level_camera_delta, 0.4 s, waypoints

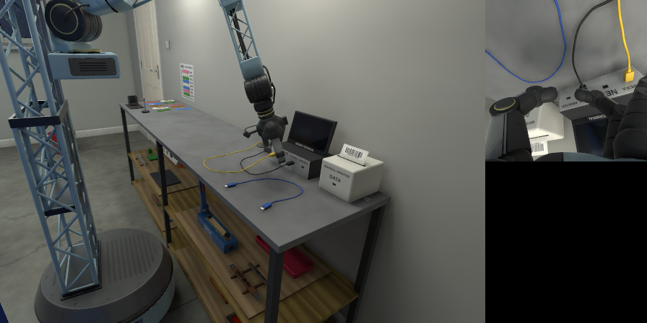R 152 385 980, 35 93 10, -8 -8 99, 28, tips 0 -27 158, 30 125 157, 0 25 160, -30 125 157. Camera 480, 1 38 92, 100 -2 0

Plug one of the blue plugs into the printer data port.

R490500460499563500499t500499500i500500500m500500500r500500499
